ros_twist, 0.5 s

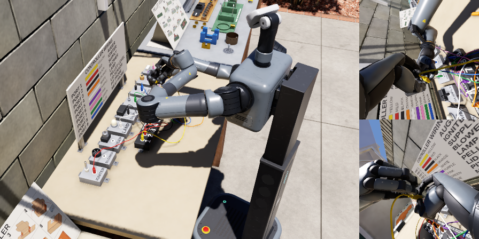R 547 24 226, -60 80 3, 79 58 23, 0, tips 16 34 107, 25 55 109, 6 45 64, -14 43 57. L 541 9 262, 50 37 -79, -59 80 0, 25, tips 17 -27 123, 25 -68 124, 6 -68 124, -13 -40 66. Base. Camera -343 1288 1361, 38 -64 -66, -85 -53 3

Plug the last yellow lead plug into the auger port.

right_twist: {linear: {x: 0.000, y: 0.000, z: 0.000}, angular: {x: 0.00, y: 0.00, z: 0.00}}
right_gripper: {position: 0.000}
right_thumb: {thumb_x: 0.000, thumb_y: 0.000, thumb_z: 0.000}
right_index: {index_x: 0.000, index_y: 0.000, index_z: 0.000}
right_middle: {middle_x: 0.000, middle_y: 0.000, middle_z: 0.000}
right_ring: {ring_x: 0.000, ring_y: 0.000, ring_z: 0.000}
left_twist: {linear: {x: -0.004, y: -0.004, z: -0.031}, angular: {x: 0.00, y: 0.00, z: 0.00}}
left_gripper: {position: 0.025}
left_thumb: {thumb_x: 0.000, thumb_y: 0.000, thumb_z: 0.000}
left_index: {index_x: 0.000, index_y: 0.000, index_z: 0.000}
left_middle: {middle_x: 0.000, middle_y: 0.000, middle_z: 0.000}
left_ring: {ring_x: 0.000, ring_y: 0.000, ring_z: 0.000}
cmd_vel: {linear: {x: 0.000, y: 0.000}, angular: {z: 0.000}}
